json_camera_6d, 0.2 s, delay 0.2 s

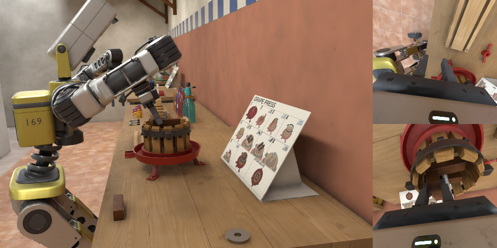R -104 -13 1205, 45 86 25, -15 -21 97, 27. L -305 -92 1425, 3 98 22, 99 -6 14, 33. Base. Camera 445, -3 -98 -22
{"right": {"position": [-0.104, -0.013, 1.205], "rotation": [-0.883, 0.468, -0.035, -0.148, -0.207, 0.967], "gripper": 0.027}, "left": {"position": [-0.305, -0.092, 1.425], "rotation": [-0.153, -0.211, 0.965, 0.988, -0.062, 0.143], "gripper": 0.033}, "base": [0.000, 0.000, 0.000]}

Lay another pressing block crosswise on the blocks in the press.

{"right": {"position": [-0.104, -0.010, 1.207], "rotation": [-0.883, 0.468, -0.035, -0.148, -0.207, 0.967], "gripper": 0.000}, "left": {"position": [-0.305, -0.092, 1.426], "rotation": [-0.153, -0.211, 0.965, 0.988, -0.062, 0.143], "gripper": 0.033}, "base": [0.000, 0.000, 0.000]}
